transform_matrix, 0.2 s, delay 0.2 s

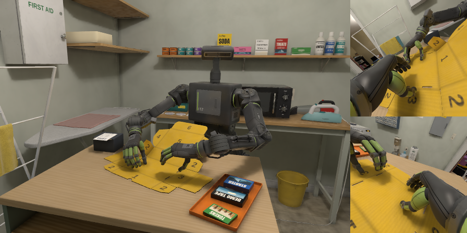R 639 -28 26, 8 47 -88, 91 32 25, 51, tips 16 14 124, 21 80 126, 4 80 125, -13 81 121, -28 83 109. L 608 116 50, 1 -52 -86, -40 78 -48, 57, tips 12 -8 123, 21 -80 125, 4 -80 125, -12 -81 122, -27 -83 109. Base. Camera 1331 649 445, -79 -57 -21, -59 81 1
right matrix: -0.397 0.914 0.079 0.639 0.821 0.316 0.474 -0.028 0.409 0.253 -0.877 0.026; gripper: 0.051; thumb: 0.016 0.014 0.124; index: 0.021 0.080 0.126; middle: 0.004 0.080 0.125; ring: -0.013 0.081 0.121; little: -0.028 0.083 0.109
left matrix: -0.917 -0.399 0.008 0.608 -0.345 0.784 -0.517 0.116 0.200 -0.477 -0.856 0.050; gripper: 0.057; thumb: 0.012 -0.008 0.123; index: 0.021 -0.080 0.125; middle: 0.004 -0.080 0.125; ring: -0.012 -0.081 0.122; little: -0.027 -0.083 0.109
base: 0.000 0.000 0.000

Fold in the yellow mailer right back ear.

right matrix: -0.398 0.913 0.084 0.638 0.823 0.316 0.472 -0.028 0.405 0.257 -0.877 0.016; gripper: 0.053; thumb: 0.011 0.013 0.124
left matrix: -0.773 -0.633 0.037 0.587 -0.531 0.614 -0.584 0.167 0.347 -0.471 -0.811 0.052; gripper: 0.052; thumb: 0.015 -0.014 0.124
